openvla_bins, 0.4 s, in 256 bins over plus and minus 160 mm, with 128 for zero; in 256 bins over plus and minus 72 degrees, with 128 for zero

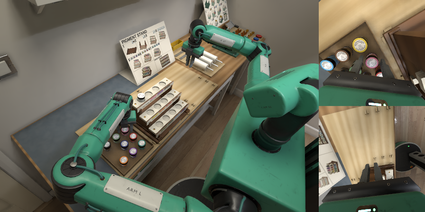R 171 -240 1063, -9 67 74, 76 52 -38, 14. L -174 120 936, -8 67 74, 98 -6 17, 52. Camera 832, 8 -67 -74

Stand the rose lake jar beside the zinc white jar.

128 128 128 128 128 128 32 128 128 128 128 129 129 2
